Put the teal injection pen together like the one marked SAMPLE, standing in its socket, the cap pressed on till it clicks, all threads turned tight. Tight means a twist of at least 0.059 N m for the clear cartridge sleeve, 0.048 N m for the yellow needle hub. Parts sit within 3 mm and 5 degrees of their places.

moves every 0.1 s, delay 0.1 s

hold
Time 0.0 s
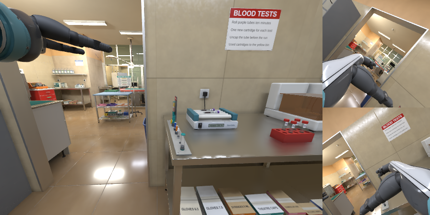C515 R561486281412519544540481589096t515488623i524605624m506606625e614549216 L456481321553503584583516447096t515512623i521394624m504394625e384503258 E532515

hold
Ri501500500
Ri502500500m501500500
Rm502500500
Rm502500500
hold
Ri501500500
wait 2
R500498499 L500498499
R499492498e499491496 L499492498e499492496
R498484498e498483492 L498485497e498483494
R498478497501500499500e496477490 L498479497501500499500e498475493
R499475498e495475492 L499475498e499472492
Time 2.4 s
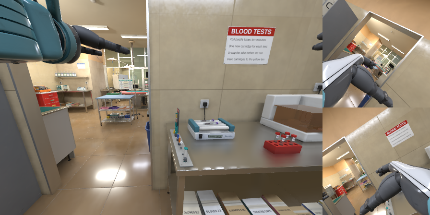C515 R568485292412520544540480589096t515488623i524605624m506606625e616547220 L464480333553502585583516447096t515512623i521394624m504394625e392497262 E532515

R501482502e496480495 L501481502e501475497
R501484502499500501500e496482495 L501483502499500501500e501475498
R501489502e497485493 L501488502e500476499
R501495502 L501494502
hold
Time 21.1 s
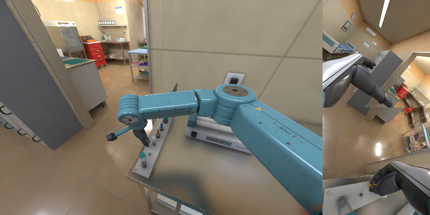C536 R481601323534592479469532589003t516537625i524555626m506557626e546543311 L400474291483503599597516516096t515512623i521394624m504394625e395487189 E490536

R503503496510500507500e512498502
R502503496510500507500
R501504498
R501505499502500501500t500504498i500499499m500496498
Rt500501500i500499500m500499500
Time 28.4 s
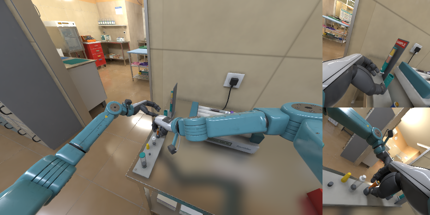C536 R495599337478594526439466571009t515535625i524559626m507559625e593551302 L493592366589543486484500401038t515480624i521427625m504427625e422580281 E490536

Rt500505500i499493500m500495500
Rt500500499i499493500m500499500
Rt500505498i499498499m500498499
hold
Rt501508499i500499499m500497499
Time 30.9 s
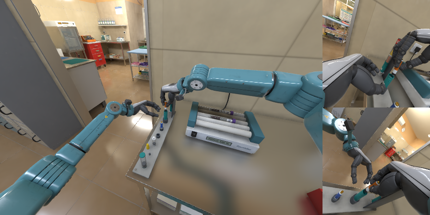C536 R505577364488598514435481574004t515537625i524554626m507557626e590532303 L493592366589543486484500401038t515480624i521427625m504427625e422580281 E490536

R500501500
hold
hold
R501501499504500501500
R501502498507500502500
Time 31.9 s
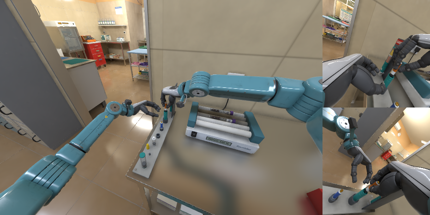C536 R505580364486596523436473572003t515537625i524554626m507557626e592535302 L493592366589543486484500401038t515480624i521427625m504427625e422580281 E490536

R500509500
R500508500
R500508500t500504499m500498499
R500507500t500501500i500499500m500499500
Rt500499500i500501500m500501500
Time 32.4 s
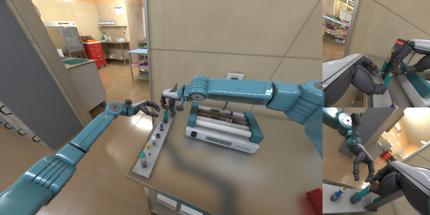C536 R505583364485596523436473572002t515538625i525555626m506556625e592537303 L493592366589543486484500401038t515480624i521427625m504427625e422580281 E490536

Rt500498500m500502500
Rt500497500i500502500m500503500
Rt500497500i500503500m500503500
Rt500494500i500508500m500507500
R500500500t500492500i499510500m500509501
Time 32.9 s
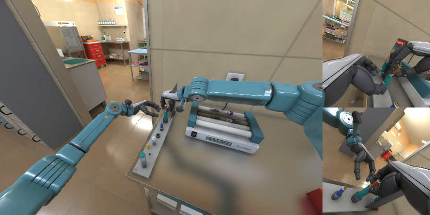C536 R505584364486596523436473572011t515533625i525558626m506560625e592537302 L493592366589543486484500401038t515480624i521427625m504427625e422580281 E490536

Rm500507501
Rt500496500m500503500
hold
hold
hold
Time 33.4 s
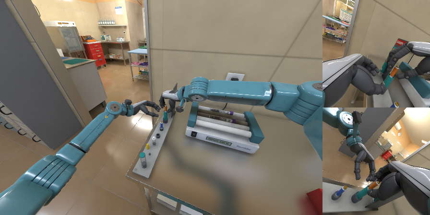C536 R505584363486596523436473572024t515527625i524567626m506566625e592537302 L493592366589543486484500401038t515480624i521427625m504427625e422580281 E490536

hold
hold
hold
R500494500
R500486499t500499500i500501500m500502500
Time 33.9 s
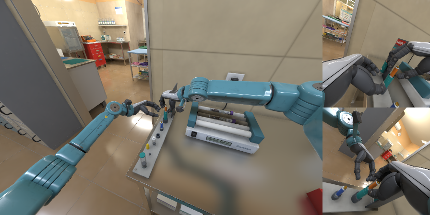C536 R505583364486596523436473572024t515527625i524567626m506566625e592537302 L493592366589543486484500401038t515480624i521427625m504427625e422580281 E490536

R501479495501500500500t500498500i500502500m501503500e503487497
R502476489502499500500
R500481474504497501500t500498500
R497490460505496501500 L501500500t500499500i500501500
R491502453505496501500 L506503499t501495500i500503500m500501500
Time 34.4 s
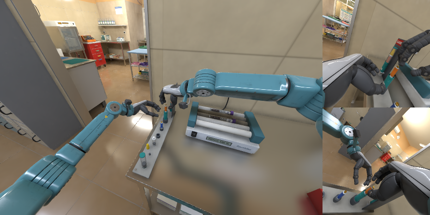C536 R505574353484595527434469568028t515525625i524568626m507569625e597533299 L493592366589543486484500401038t515480624i521427625m504427625e422580281 E490536

R486510452503496501500 L512506498t500498500i500502500m500502500
R481517455501495500500e496508504 L518509498t500495500i500503500
R479520458499495500500e488508508 L522510498t500501500i500501500m500501500
R479525464498496500500e485511510 L519509498i500499500
R480526471497496499500e482514511 L514507498t500498500i500503500m500503500
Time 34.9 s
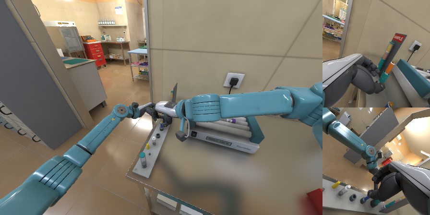C536 R495582331481594528429467563029t515525625i524568626m507569625e595538301 L502596365589542486484500401032t515477624i521429625m504429625e427582281 E490536

R484521480e484512509 L507503499t500496500i500505500m500505500
R490515489498499499500
R496508496 Lt500496500i500506500m500505500
R499503499 Lt500496500i500506500m500505500
Lt500496500i500506500m500505500
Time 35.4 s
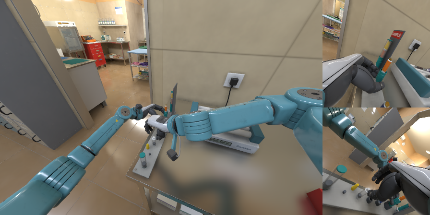C536 R490589325482595525427470562029t515525625i524568626m507569625e590542304 L504597364589543486484500401020t515472624i521437626m504435625e428582281 E490536

Lt500496500i500506500m500505500
Lt500501500i500501500m500505500
R500501501498500499500 Lt500498499i500503499m500501499
R499503502495500497500 Lt500492498i500505498m500501499
R499506502492500494500 Lt501487496i500508497m500502498
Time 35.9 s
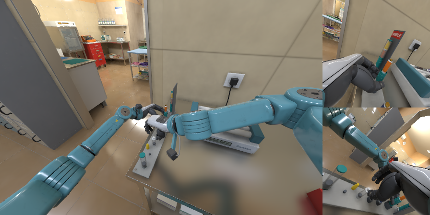C536 R490590325484596522427473563029t515525625i524568626m507569625e589541304 L504597365589543486484500401016t515471624i521440626m504438625e428582281 E490536

R498509502489500491500 Lt501486496i499509497m500504498
R498513503488500490500
R498516503488500490500
R499516501490500493500 Lm500504499
R500513500494500496500
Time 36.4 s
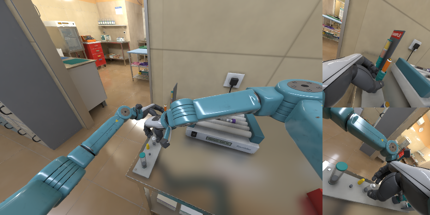C536 R490597326499600502425498566029t515525625i524568626m507569625e582538307 L504597365589543486484500401015t515469624i521440625m504439625e428582281 E490536

R500508500
hold
R500501500
Rt500504500i500495500m500497500
Rt500506500i500493500m500495500
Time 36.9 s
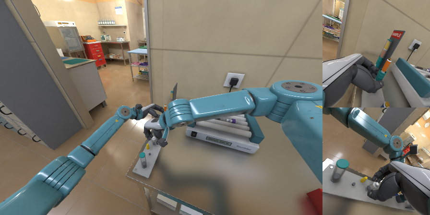C536 R490599326500600500425500566028t515525625i524568626m507569625e581539308 L504597365589543486484500401015t515469624i521440625m504439625e428582281 E490536

Rt500506500
Rt500505500i500493499m500495500
Rt500505500i500493500m500495500
Rt500505500i500494500m500495500
Rt500505500i500494500m500495500
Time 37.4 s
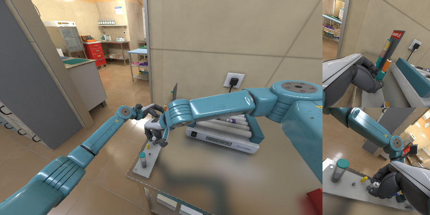C536 R490599326500600500425500566011t515533625i524558626m507561625e581539308 L504597365589543486484500401015t515469624i521440625m504439625e428582281 E490536

Rt500500499i500499499m500495500
Rm500497500
Rt501507498i499496499m499499499
hold
hold
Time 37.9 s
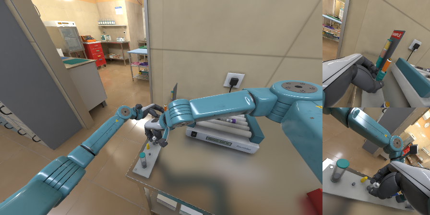C536 R490599326500600500425500566009t515534624i524556626m506559625e581539308 L504597365589543486484500401015t515469624i521440625m504439625e428582281 E490536

Rt500506499m500498499
hold
Ri499496498
hold
R500497500
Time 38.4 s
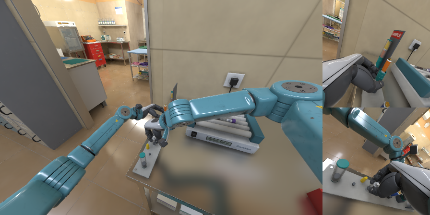C536 R490599326500600500425500566008t515534625i524556626m506559625e581539308 L504597365589543486484500401015t515469624i521440625m504439625e428582281 E490536

R500492500
R500486500500499500500e501489499
R500481501500497500500e502485498
R501474502500492500500
R504467505500487500500
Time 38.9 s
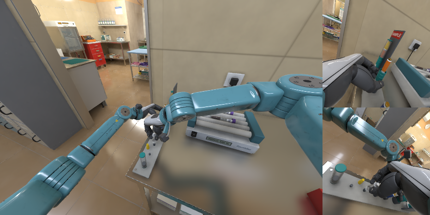C536 R490591326500600500421500561008t514534625i524556626m506559625e582533307 L504597365589543486484500401015t515469624i521440625m504439625e428582281 E490536

R507463508500483500500
R509462514500482500500
R512465519500481500500
R515470524500481500500
R517476529500481500500
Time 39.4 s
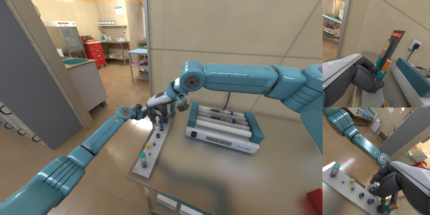C536 R496572334500600500406500533008t514534625i524556626m506559625e587529304 L504597365589543486484500401015t515469624i521440625m504439625e428582281 E490536

R517482533500481500500
R515488536500481500500
R513493539500481499500
R510497540500481499500
R506500540500482500500
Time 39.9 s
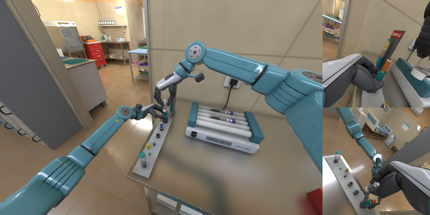C536 R504566353500600499400500499008t514534625i524556626m506559625e577533308 L504597365589543486484500401015t515469624i521440625m504439625e428582281 E490536

R503501534501485500500
R501502524501490499500
R501502514501494499500
hold
hold
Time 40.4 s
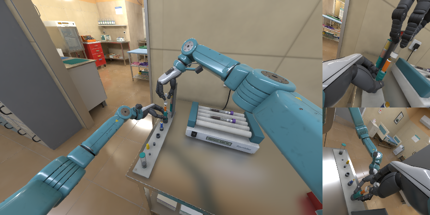C536 R505567364499600499402499482008t514534625i524556626m506559625e560533311 L504597365589543486484500401015t515469624i521440625m504439625e428582281 E490536

hold
R498501500504501498500
R497502499506500497500
R497505499504500498500e507497499
R499508500
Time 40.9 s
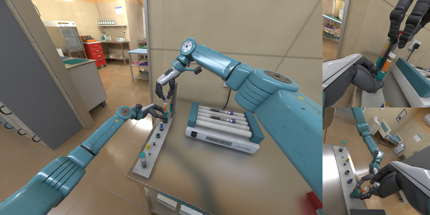C536 R504568364503600505402503483008t514534625i524556626m506559625e563532311 L504597365589543486484500401015t515469624i521440625m504439625e428582281 E490536

R500509500
R501509500
R501512500
R500516500
R500517500t502506498
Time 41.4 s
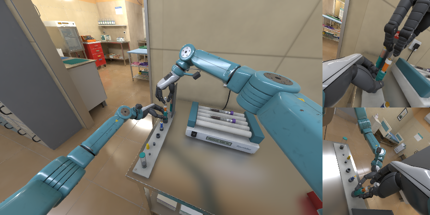C536 R504574364503600505402503483008t514534625i524556626m506559625e564535311 L504597364589543486484500401015t515469624i521440625m504439625e428582281 E490536

R500515500
R500512500
R500509500
hold
hold
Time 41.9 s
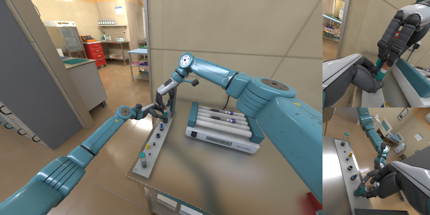C536 R504579364503600505402503483008t515534624i524556626m506559625e565538311 L504597364589543486484500401015t515469624i521440625m504439625e428582281 E490536

hold
R501500501497504501500t501507498i499495499m500496498
R501500502495510503500t501508498
R500501501497526502500
R500500500499542501500e541491492
R500500500500547501500e538480489
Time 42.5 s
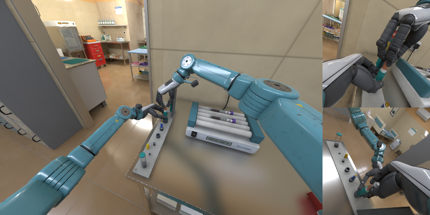C536 R504579364501600500400501509008t515534624i524555626m507559625e574537309 L504597364589543486484500401014t515469624i521440625m504439625e428582281 E490536

R499501500500545501500
R499500500500543501500e512472492
R500500500500543501500
R500500500500544500500 Lm500505498
R499500500500547500500e482485501
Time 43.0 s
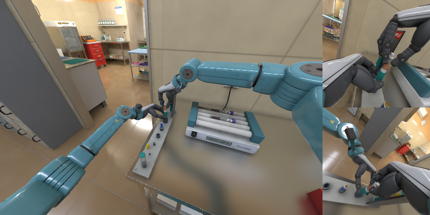C536 R504579364500600500438500578008t515534624i524555626m507559625e579524306 L504597364589543486484500401014t515469624i521440625m504439625e428582281 E490536

R499500501500552500500
R499500502500556500500e460488504
R499500502501557500500
R499500501501540500500t501504499i499498499m500498499
R500500499500514500500t501500500i500501500m500501500
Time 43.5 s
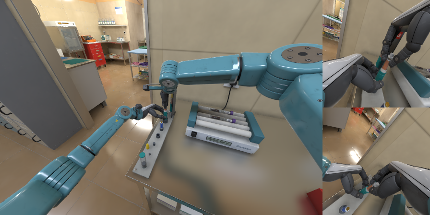C536 R504580364500600500526500597008t515534624i524555626m507559625e562519308 L504597365589542486484500401014t515469624i521440626m504439625e428582281 E490536

R501500499500485500500t500499500
R501500500500461500500t500498500i500502500m500502500e535502496
R501501500500449500500t500498500i500502500m500502500
R501500500499446500500t500497500i500503500m500504500
R500500500500448500500t500495499i500509499m500505500 Lt500489497m501505498
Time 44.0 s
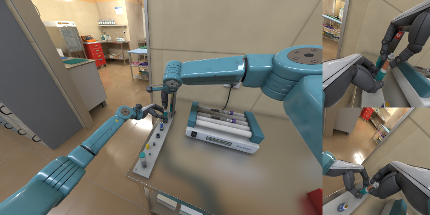C536 R504580364500600500477500597013t515531625i524558626m507561625e576523307 L504597365589543486484500401014t515469624i521440626m504439625e428582281 E490536

R500500500500452501500t500497499i500507499m500503500
R500500500500455501500t500499500
R500499501500455501500
R500500501500455500500e487532508
R500501500500455500500t500505500i499496500m500496500e475533510
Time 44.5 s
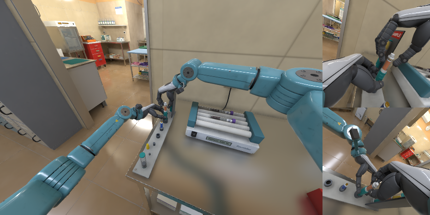C536 R504579364500600500412500547022t515528624i524565625m507565625e578536308 L504597365589543486484500401015t515469624i521440625m504439625e428582281 E490536

R500502500499456500500t500506500
R500500500500457500500t500506500m500496500
R499500499500470500500t500505500i500496500m500496500
R499500499500490500500t500505500i500496500m500496500
R501500501501514499500t500500499i500496500m500496500
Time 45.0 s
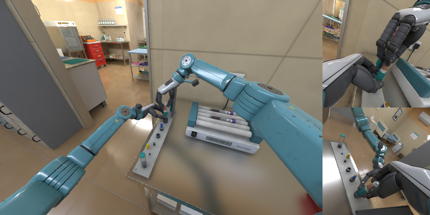C536 R504580364499600499402499483011t515534625i524560625m507560625e562541312 L504597364589543486484500401015t515469624i521440625m504439625e428582281 E490536

R501500501501534499500t500500499m500501500
R501501500500544499500t501506498i500499499m500499499e545493491
R500500499500547500500t501510498i500499499m499498499
R500500500501546501500t502510498
R499500500501546501500t502507498i499497499
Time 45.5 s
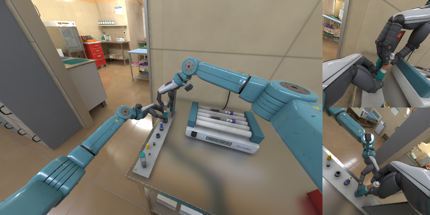C536 R504580364501600500411501546009t514535624i524560625m506559625e580537308 L504597365589543486484500401014t515469624i521440625m504439625e428582281 E490536

R499500500500546501500i499496499m500497499
R499500500500547501500e491492502
R500499500500552500500
R500500500500556500500
R499500501500558500500
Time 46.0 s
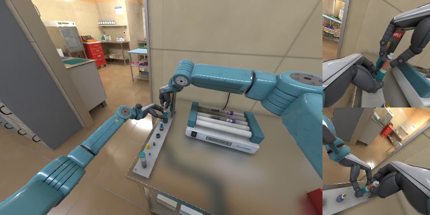C536 R504580364500600499479501598008t515535624i524559625m506558625e574532309 L504597365589543486484500401014t515469624i521440625m504439625e428582281 E490536

R499499501501550500500t501504499i499498499m500498499
R500499500t500501500i500499500m500499500
R501499500500497499500t500499500i500501500m500501500e502496499
R501500500499469500500t500499500i500502500m500502500e525499497
R500500500499452500500t500499500i500503500m500503500
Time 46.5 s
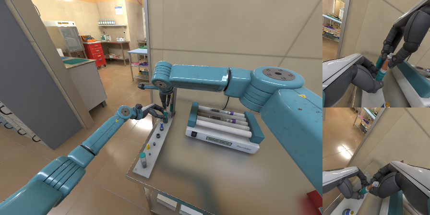C536 R504580364500600500522500598011t514533625i524560625m506559625e568531310 L504597365589543486484500401014t515469624i521440625m504439625e428582281 E490536

R500500500500445500500t500498499i500504500m500504500
R501500500500445501500t500497499m500504500
R501500500500448501500t500497499e521511495
R500500500500451501500i500501500m500502500
R499500501500452501500i500501500
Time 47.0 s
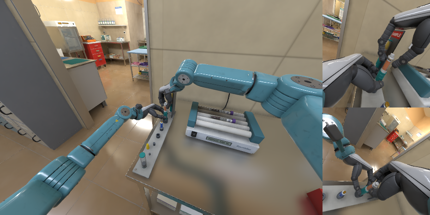C536 R504580364501600500434500575019t514530624i524564625m506563625e581536307 L504597364589543486484500401014t515469624i521440625m504439625e428582281 E490536

R500500501499452501500t501499501m500501500 Lt502488497i500509497
R500500501500453500500t501503501i500496500m500496500
R499500500500454500500
R499500500500456500500t500505500m500495500
R500500499500470500500t500505500i500495500m500495500
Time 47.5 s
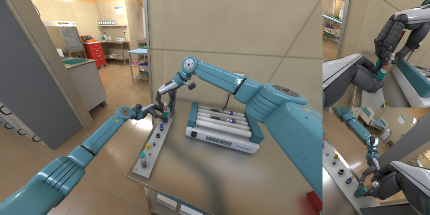C536 R504580364500600500400500500014t515531625i524561625m506561625e565542311 L504597365589543486484500401014t515470624i521440625m504439625e428582281 E490536

R500500499500491500500t500505500m500495500
R501500500501515499500t500499500i500495500m500495500
R501501501500534499500t500503499i499499499m500499499
R501501500500544500500t501507498i499498499m500499499
R500500500500548500500t502510497m500499499e537490491
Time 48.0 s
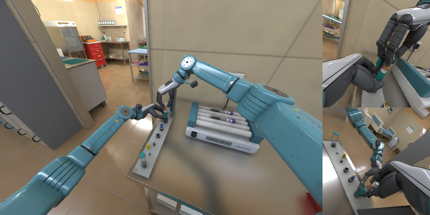C536 R504580364501600499401501514010t514532625i524558625m506557625e574543310 L504597365589543486484500401014t516470624i521440625m504439625e428582281 E490536

R499500499501548500500i499497499m500498499
R499500499500547501500
R500500499500547501500t501506499e503491498
R500500500500550501500i499496499
R499500501500554500500
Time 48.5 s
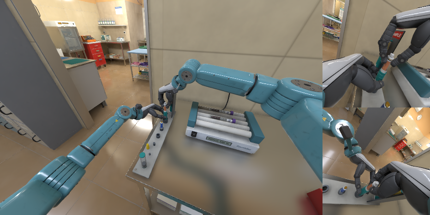C536 R504580364500600499446501584008t514534624i524559625m506557625e580536308 L504597365589543486484500401014t515469624i521440625m504439625e428582281 E490536

R499500501500557500500
R500500501501558500500
R500500500501546499500t501504499i500498500m500499500e460492505
R500500499500520499500t500501500i500500499m500499500
R500500500500491499500t500499500i500501500m500501500
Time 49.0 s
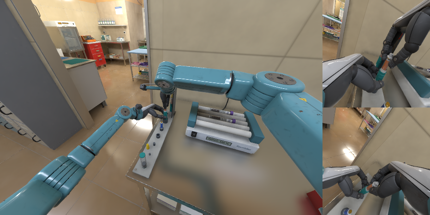C536 R504580364500600500531500595009t514534625i524558626m506557625e564533311 L504597365589542486484500401014t515469624i521440625m504439625e428582281 E490536

R501500500499465500500t500498500i500502500m500502500
R501500500499449500500t500498500i500503501m500503500e539505494
R500500500500443500500t500498500i500503500m500503500
R500500500500444501500t500495500i500505500m500506500
R500500500500448501500t501497499
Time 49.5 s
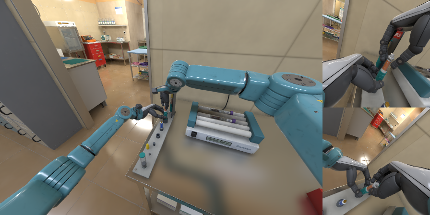C536 R504580364501600500460501592015t514531625i524562626m506560625e579536308 L504597365589543486484500401014t515469624i521440625m504439625e428582281 E490536

R501499501500451501500
R500500501500452501500t501500500
R500500500499452501500t500502500i500498500m500499500
R500500500500454500500t500506500i500494500m500495500
R500500500500456500500
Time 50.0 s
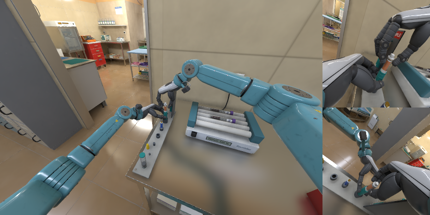C536 R504580364500600499404500527020t515529625i524564626m506564625e574543310 L504597365589543486484500401014t515469624i521440625m504439625e428582281 E490536

R499500500500458500500t500505500i500494500m500495500
R499501499500472500500t500504500i500493500m500495500
Rt500499500i500498499m500495500
R501500500501498499500m500497500
Rt501506499i499497499m500499499
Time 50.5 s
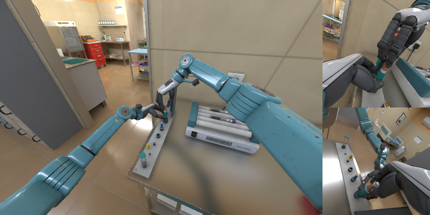C536 R504580364499600499402499479010t515532625i524557626m506557626e560542312 L504597365589543486484500401014t515470624i521440625m504439625e428582281 E490536

Rt501510497i499495499
R500500501500502500500t501507498i499496499
R501500500500506500500i499496499e512498499
R502500500500516499500t500505499m500498499
R501500500500532499500
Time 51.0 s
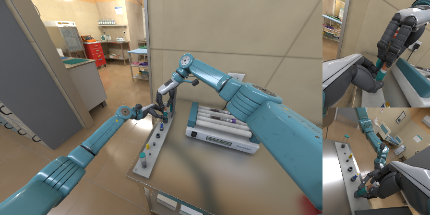C536 R504580364500600500401500485009t515534624i524558626m506558625e565542311 L504597364589543486484500401014t516470624i521440625m504439625e428582281 E490536

R501501500500544500500
R501500499501548501500t502507499m500497499
R500500499501548501500t502508498i499496499
R499500500500548501500
R499500500500548501500
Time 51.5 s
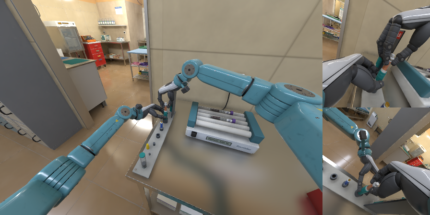C536 R504580364501600500420501560008t514534625i524557626m507558625e581539307 L504597365589543486484500401014t516469624i521440625m504439625e428582281 E490536

R500500500500550501500t502507498
R500500500500553500500m499496498
R499500501500556500500e467488507
R499500501501557500500
R500500500501548500500t501504499i500498499m500498499
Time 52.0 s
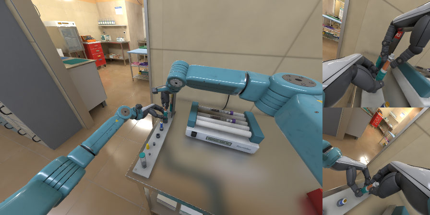C536 R504580364500600499501501600008t514534625i524557626m506558625e569533310 L504597365589543486484500401014t516469624i521440625m504439625e428582281 E490536

R500500500500523500500t500501500i500499500m501500500
R500500500500494499500t500499500i500501500m501501500
R501500500500467500500t500499500i500502500m500502500e529500496
R501500499499450500500t500498500i500503500m500503500
R501500499499444500500t500498500i500503500m500504500
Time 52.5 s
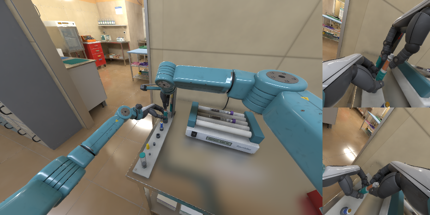C536 R504580364500600500502500600012t514532625i524558626m506559625e574533309 L504597364589543486484500401014t516469624i521440625m504439625e428582281 E490536

R500500500500444501500t500495499i499508499m500506500
R499500500500447501500t501497499i499506499m500504500
R500500501500450501500
R500500501500452501500t501500500i500501500
R500500501500452501500e483510505
